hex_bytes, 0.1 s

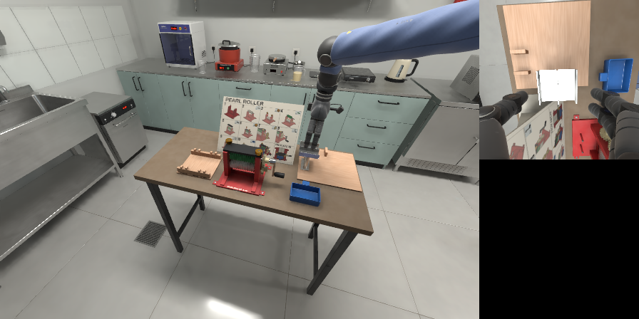R 329 470 738, -1 100 1, -39 0 -92, 114, tips 0 -69 177, 15 67 178, -15 67 178. Base. Head 2 39. Camera 649, 0 63 77, 100 0 0

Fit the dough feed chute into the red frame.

80D7EF8677FF7F37A23FE800800800800800800800800800800800800800800
